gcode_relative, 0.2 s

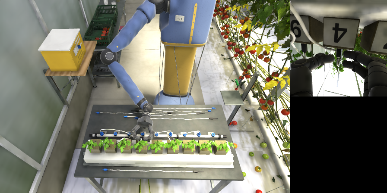R 979 -232 962, 100 -2 -1, 2 100 -4, 22, tips 0 -23 159, 15 21 160, -15 22 160. Base. Camera 1507 -84 2056, -63 -13 -77, -15 99 -4

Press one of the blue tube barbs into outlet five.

G91 G1 X-11.9 Y0.1 Z2.6 A0.0 B0.0 C0.0 S21.7
